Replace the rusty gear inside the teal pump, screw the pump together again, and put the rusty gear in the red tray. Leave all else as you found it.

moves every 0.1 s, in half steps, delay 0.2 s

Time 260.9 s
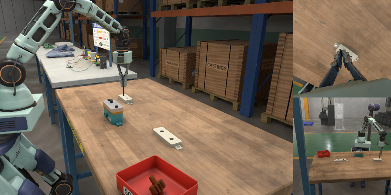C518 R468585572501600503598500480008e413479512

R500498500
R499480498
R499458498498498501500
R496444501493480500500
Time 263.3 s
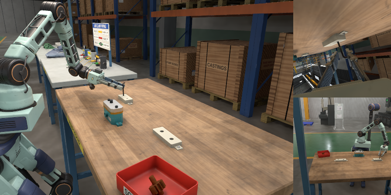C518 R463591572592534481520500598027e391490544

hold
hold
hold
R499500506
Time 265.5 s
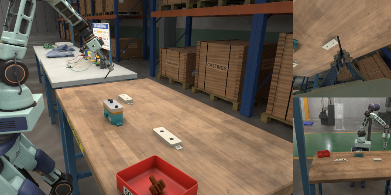C518 R447565583548588507486500599006e385464506

R462542523487478552500
R464550522484478552500
R464564519483480548500
R468576517482484543500
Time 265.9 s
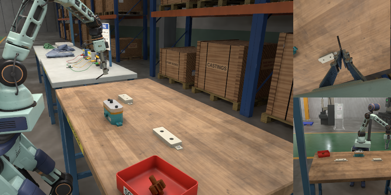C518 R439571588512599504469500595006e399470510

R477584512485490536500
R483588510487494530500
R489574506490498520500
R494554502494500512500
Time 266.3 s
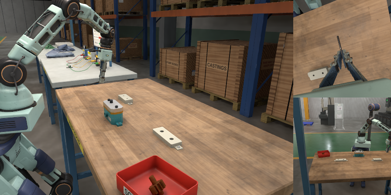C518 R432587592479597490458500591006e416487523

R497528500
hold
R499500498500500500500
hold
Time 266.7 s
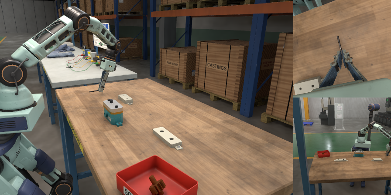C518 R431599593469594485457500590006e422498529

hold
R501502502
R501508502
R500512500
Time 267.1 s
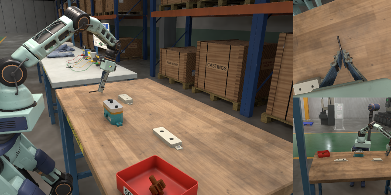C518 R431599593469594485457500590006e422498528

R500510500
R500510500
R500510500
R500510500
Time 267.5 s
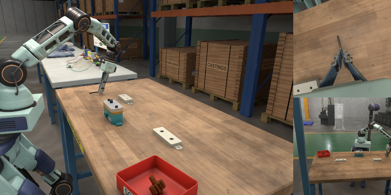C518 R431601593469594485457500590006e423499529

R502510499
R500500500
hold
hold
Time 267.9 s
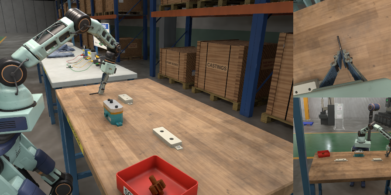C518 R431603593469594486457500590006e423500529

hold
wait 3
R500500500500500500514
hold
R500498500
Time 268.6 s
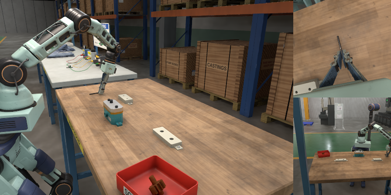C518 R431603593469594485457500590006e423500529

hold
hold
hold
hold
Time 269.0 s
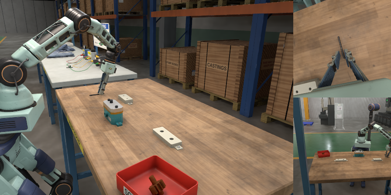C518 R431602593469594485457500590020e423499529

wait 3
R500502500
hold
hold
R500480500500506500500
R497462500500518497500
R492464496501554494500
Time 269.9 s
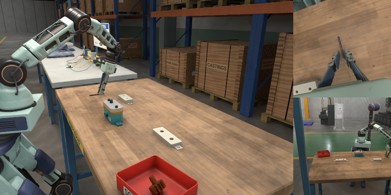C518 R431602593469594485457500590020e423499529

R486480495500590490500
R485490494500608487500
R484494495499612488500
R484496495497614492500
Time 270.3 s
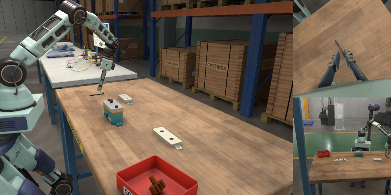C518 R429596592470595498494501600020e419489522

R485498496498612497497
R485500494500612500497
R485502494504612502500e428460491
R484504495510614503500
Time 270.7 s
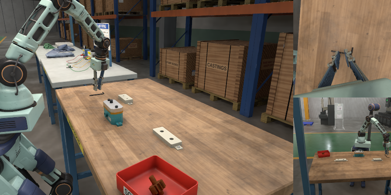C518 R426595591483597517572500570017e406476515

R485504496513608500500
R489506496513592498500
R490506497513578498500
R492506496512568496500
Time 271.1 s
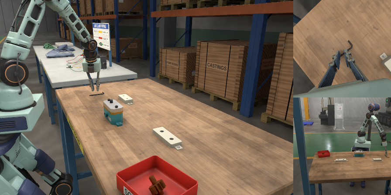C518 R422596589502595531600500494017e390468513

R494504495510560493500
R493504498508552491500e420504530
R493504498507546492500
R495504496507546492500e415516536
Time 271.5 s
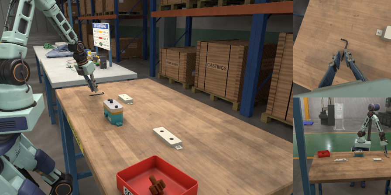C518 R421597588522592533583500444017e375466517

R493502498506546491500
R494502499506546491500
R494500499506540491500
R497500500505524494500
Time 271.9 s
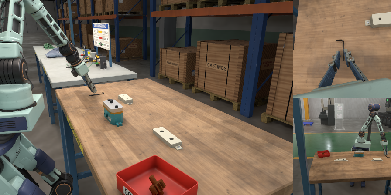C518 R419598587538589527559500419017e357469524

hold
hold
hold
hold
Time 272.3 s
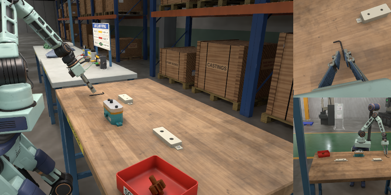C518 R419598587546586522543501410017e345474528

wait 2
R499502498
R498504497499498498500
R495506496
R495506496500498500500
R496506495498496501500
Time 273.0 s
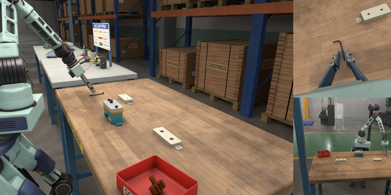C518 R419599587546586522543500410017e344474529

R499508496
R499510498500500500500
R498512501
R498512501
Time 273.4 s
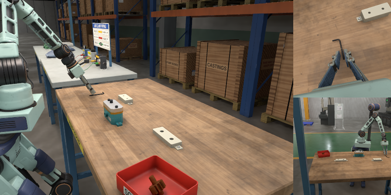C518 R418600586546586523545499411017e345474529

R500510500
R502510499
R500500500
hold
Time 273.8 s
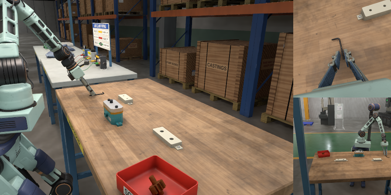C518 R418603586546586523545500411017e344476531

hold
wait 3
R502504499
R502506499500500500483
hold
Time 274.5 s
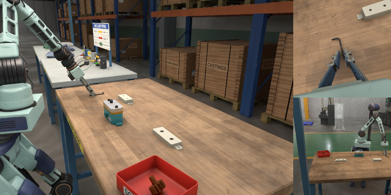C518 R418603586546586523545500411017e344476531

hold
hold
hold
hold
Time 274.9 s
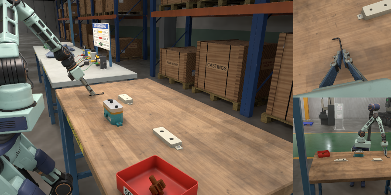C518 R418603586546586523545500411006e345476531

hold
R500500497
R500492497
R500486500
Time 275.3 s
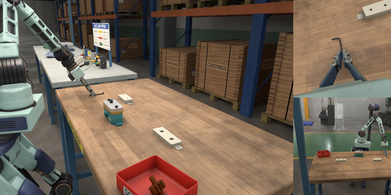C518 R418603586546586523545500411005e345476531

R501484502
R501490502
R500496500
hold
